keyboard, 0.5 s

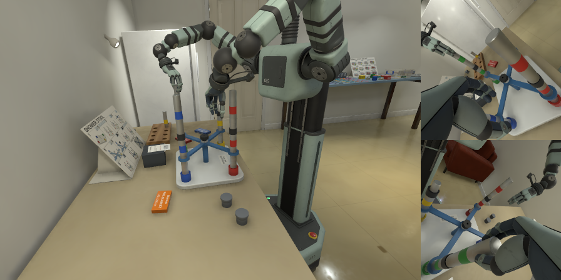R -172 156 1005, 1 100 0, 61 -1 -79, 20, tips 13 22 104, 21 54 105, 6 55 105, -8 36 47. L 16 199 702, 2 100 0, 41 -1 -91, 45, tips 13 -10 104, 20 -69 105, 5 -68 105, -8 -33 55. Base. Camera 521, -2 40 92, 100 5 0

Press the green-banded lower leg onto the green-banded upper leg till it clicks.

R> r6 w1 x14 thumb -2 -7 4 index 0 3 2 middle 0 3 2 L> x1
